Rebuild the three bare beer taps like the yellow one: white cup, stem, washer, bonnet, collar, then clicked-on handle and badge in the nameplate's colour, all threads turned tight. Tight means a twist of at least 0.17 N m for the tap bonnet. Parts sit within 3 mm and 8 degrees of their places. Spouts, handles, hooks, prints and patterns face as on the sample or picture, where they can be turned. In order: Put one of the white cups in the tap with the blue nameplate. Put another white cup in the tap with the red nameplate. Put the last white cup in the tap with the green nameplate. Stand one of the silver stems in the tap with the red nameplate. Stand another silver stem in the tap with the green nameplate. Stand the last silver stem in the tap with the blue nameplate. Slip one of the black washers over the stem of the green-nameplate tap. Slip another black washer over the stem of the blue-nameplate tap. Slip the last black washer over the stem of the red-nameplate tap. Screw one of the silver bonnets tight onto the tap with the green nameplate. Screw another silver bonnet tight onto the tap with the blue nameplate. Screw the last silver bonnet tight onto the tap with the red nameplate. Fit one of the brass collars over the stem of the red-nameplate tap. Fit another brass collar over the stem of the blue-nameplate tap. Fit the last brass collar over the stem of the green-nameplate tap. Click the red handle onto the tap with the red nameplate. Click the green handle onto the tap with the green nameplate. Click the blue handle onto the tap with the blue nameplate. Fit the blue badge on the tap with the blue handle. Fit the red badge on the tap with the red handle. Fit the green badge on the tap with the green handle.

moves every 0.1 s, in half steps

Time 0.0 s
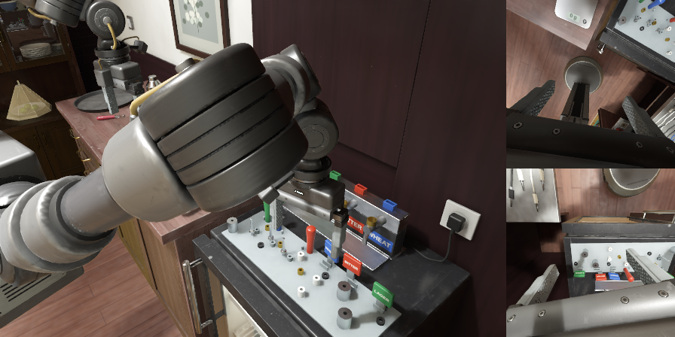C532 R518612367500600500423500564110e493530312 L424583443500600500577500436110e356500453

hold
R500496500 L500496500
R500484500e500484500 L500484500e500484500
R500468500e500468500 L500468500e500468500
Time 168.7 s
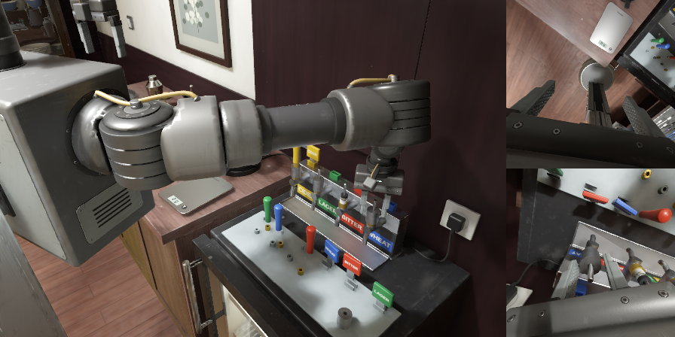C532 R572652432500600500403500524040e553558380 L404555483500600500586500449110e342467455

R500500500500388500500e500480507
R500500500500388500500
R500498500500390500500
R500498500501390498500
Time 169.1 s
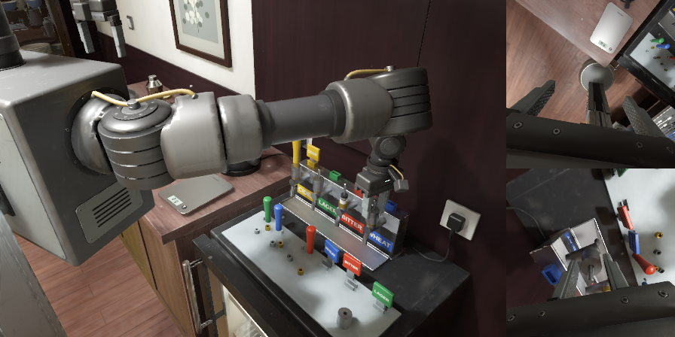C532 R572652432500600500415500447040e553554381 L404555483500600500586500449110e342466455

R500498500501388498500
R498500499500388500500e498498503
R498500499500388500500
R500500500500390500500e499502502
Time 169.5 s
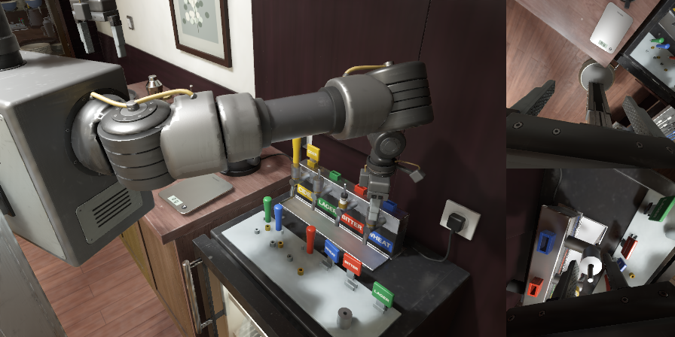C532 R572652432500600500480500402040e552553381 L404555483500600500586500449110e342467455

R500498500501388498500e498504499
R500500500501388498500
R501500498498388499500e502498501
R500498500498388499500
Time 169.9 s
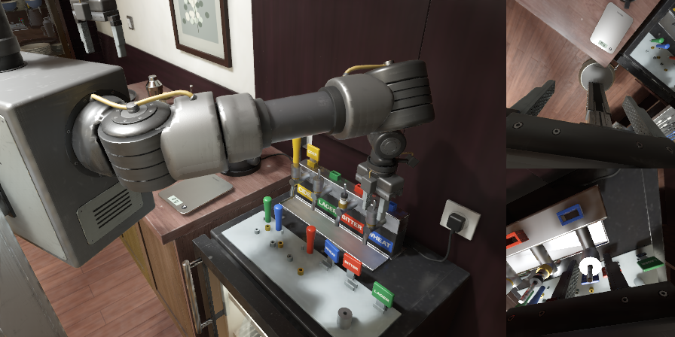C532 R572652432500600500557500418040e552553381 L404555483500600500586500449110e342467455

R500500500500388500500e500504500
R500500500500388500500
R500502500500388500500e501504498
R500500500500388500500
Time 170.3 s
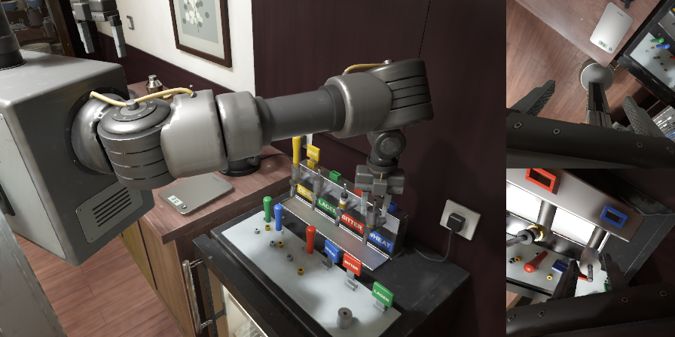C532 R572652432500600500599500484040e552553382 L404555483500600500586500449110e342466455

R498500499500388500500e502502497
R499498502500390500500
R498500499500396500500e502502497
R500498500500434500500
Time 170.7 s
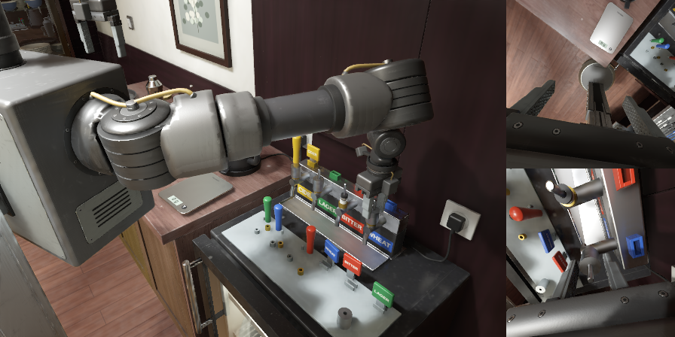C532 R572652432500600500581500559040e552552382 L404555483500600500586500449110e342466455

R501500498500474500500
hold
hold
R498500499500500500488
hold
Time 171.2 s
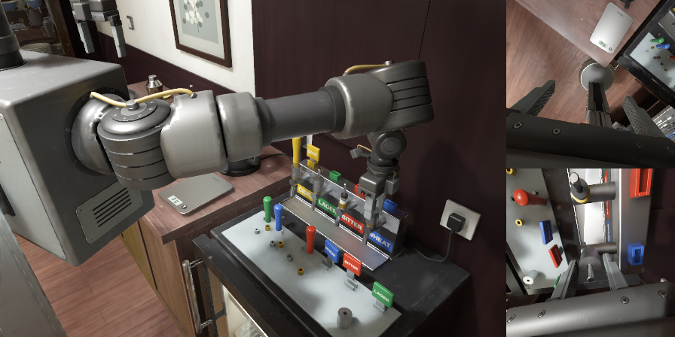C532 R572652432500600500574500568040e552553381 L404555483500600500586500449110e342466455

hold
R500500500500502500500
hold
R500500500500508500500
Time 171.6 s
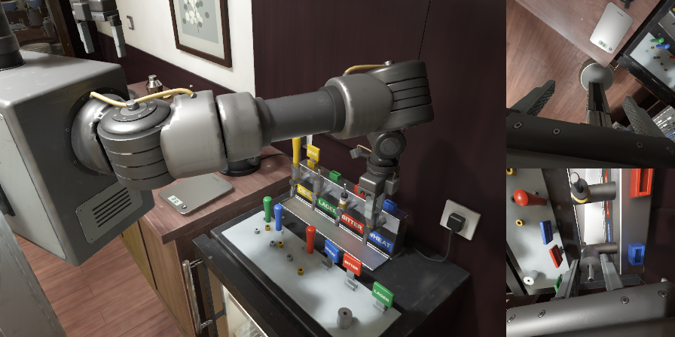C532 R572652432500600500574500567032e552553381 L404555483500600500586500449110e342466455

R500500500500544500500
R500500500500584500500
R500498500500606500500
R500498500500610500500
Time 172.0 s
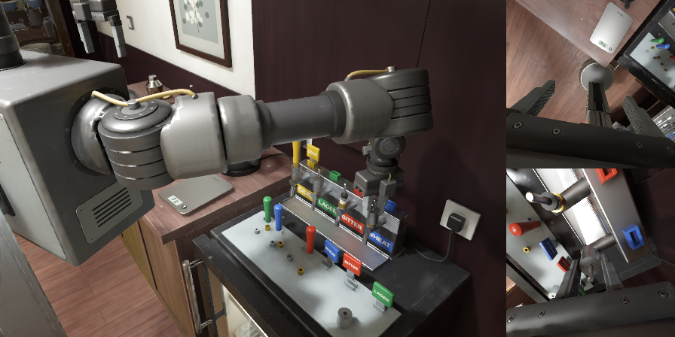C532 R572652432500600500597500523032e553555380 L404555483500600500586500449110e342466455

R502498501500612500500
R502498501500612500500
R502498501500612500500
R502498501500612500500
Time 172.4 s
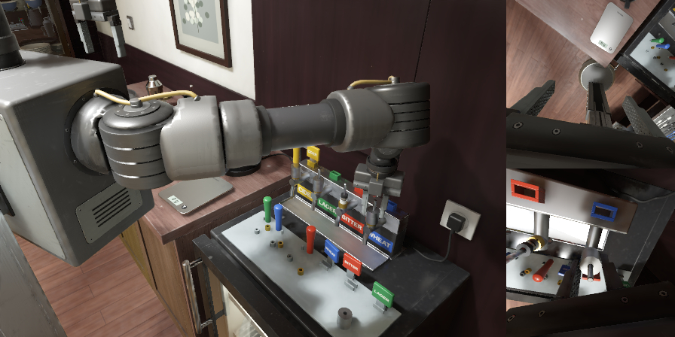C532 R572652432500600500584500446032e553559379 L404555483500600500586500449110e342466455

R502498501502612501500
R502498501502606501500e503504499
R502498501502582501500e502492501
R502498501500554500500
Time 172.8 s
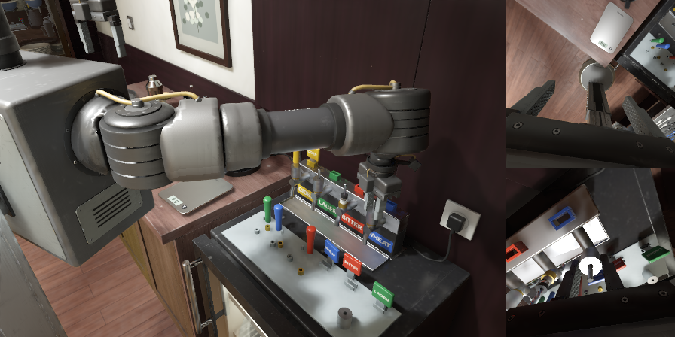C532 R572652432500600500527500404032e553560379 L404555483500600500586500449110e342467455

R502498501500540500500
R502498501502538501500
R502498501500538500500
R502498501501542498500
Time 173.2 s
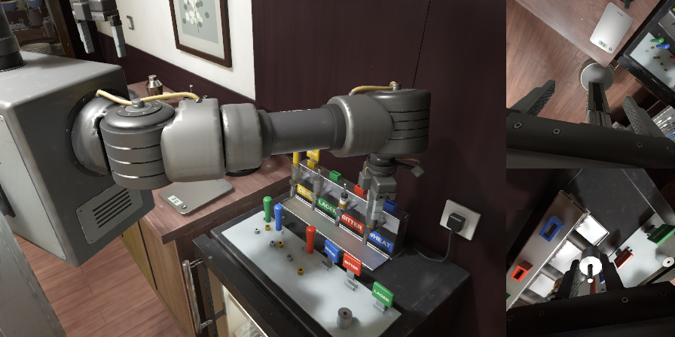C532 R572652432500600500499500400032e553561379 L404555483500600500586500449110e342467455

R502498501501566498500e499494497
R502498501500592500500
R502498501500606500500e499494502
R502498501501608498500
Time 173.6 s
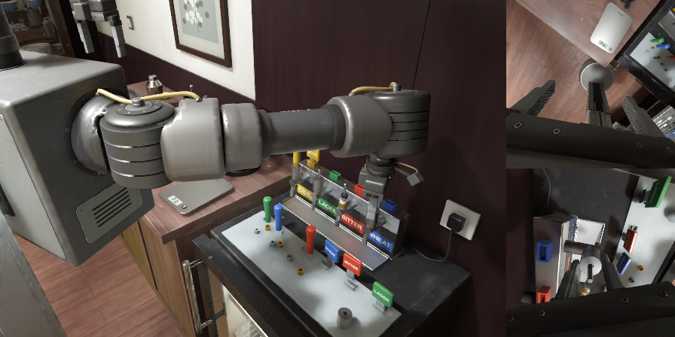C532 R572652432500600500443500418032e553561379 L404555483500600500586500449110e342467455

R502498501501584498500e502496501
R503498499500554500500
R501498498501540498500e501486498
R501498498501536498500
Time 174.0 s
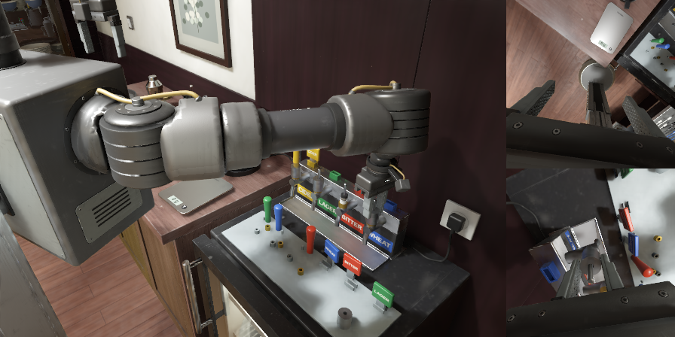C532 R572652432500600500412500453032e553560379 L404555483500600500586500449110e342466455

R500498500500536500500
R500498500500542500500
R500498500501566498500e501500498
R500498500500594500500
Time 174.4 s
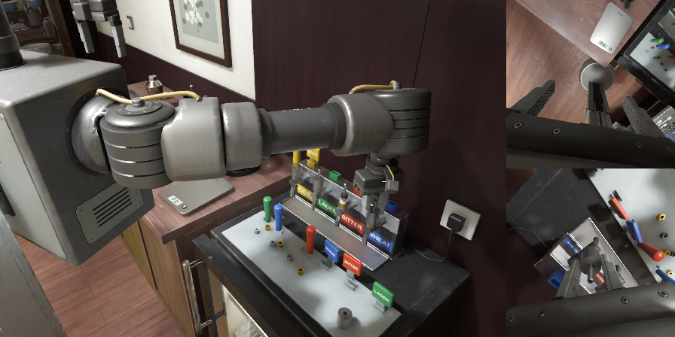C532 R572652432500600500401500486032e553561379 L404555483500600500586500449110e342466455

R500498500500608500500e499502497
R500498500500610500500e500496500
R500498500500610500500
R500498500500606500500e498494499
